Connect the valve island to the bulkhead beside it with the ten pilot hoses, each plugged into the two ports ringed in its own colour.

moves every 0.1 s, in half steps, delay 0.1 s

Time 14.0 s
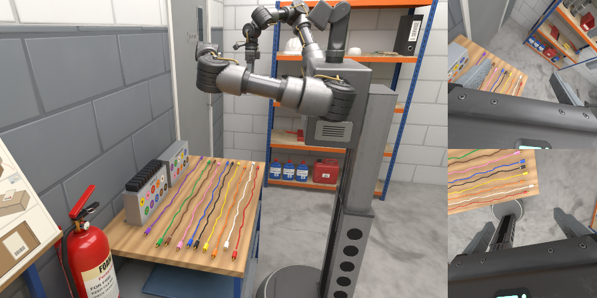C524 R531560618500600500521500598110e589485643 L487566589515555582596472501110e488539471

L409542485538460527500e497654449
L402558462530452524500e510654449
L397568440521444522500e523654446
L400582415510440516500e535650445
L406594393501436512500e546642445
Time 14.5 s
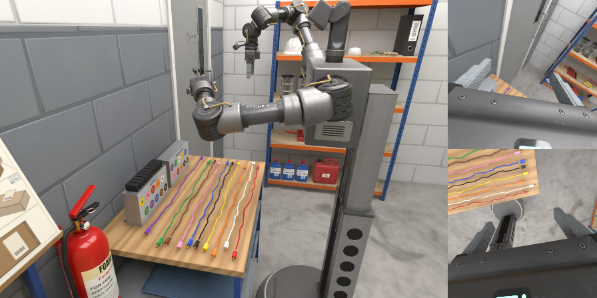C524 R531560618500600500521500598110e589485643 L466574585476525594596491526110e488574459

L417596381498438502500e557634449
L428592374498440492500e564624456
L439590368499442484500e571614460
L452598361493444479500e576604463
L467608354491446477500e580594463
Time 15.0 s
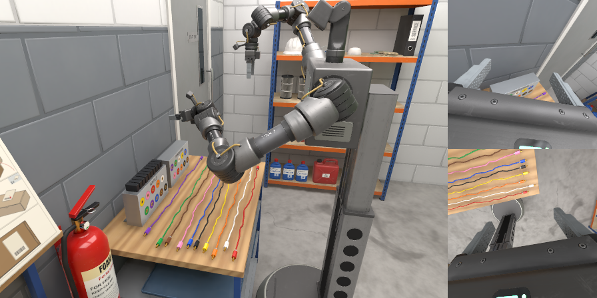C524 R531560617500600500521500598110e589485643 L446596557434527570571492570110e501605447

L480612349488450474500e582584462
L497614349486454472500e580574463
L510608355484458471500e577562467
L522604362484462471500e575554468
L530596371484466473500e569544469
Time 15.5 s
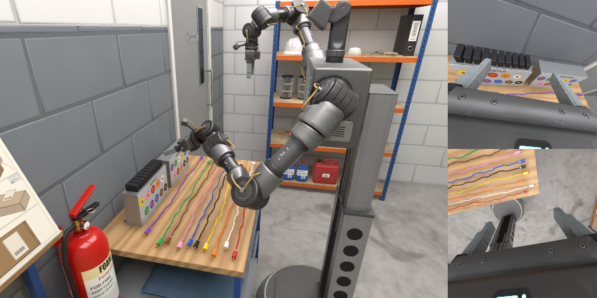C524 R531560617500600500521500598110e589485643 L442623521420549536536490593110e521626438

L537586384484470475500
L540576398486474474500
L537562414489480478500
L534552429490484482500
L529538445493488485500
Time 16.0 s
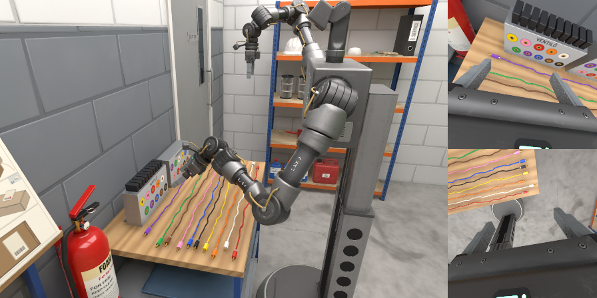C524 R531560617500600500521500598110e589485643 L451643493428568511512496599110e537635432

L522526461494490489500
L516516478496494493500
L506506491
hold
hold
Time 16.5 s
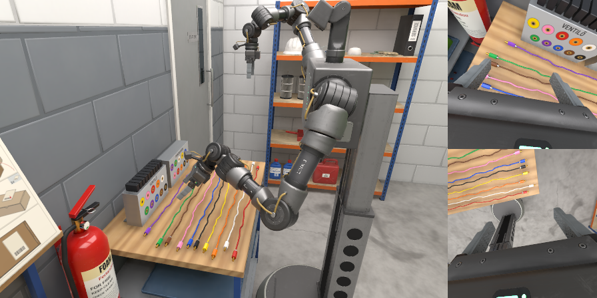C524 R531560617500600500521500598110e589485643 L456649484433574503505500600110e542637429

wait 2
R500500502
R497504505498498502500
R494510511495498505500
R490516519494496509500
R487522525492496512500e520524528
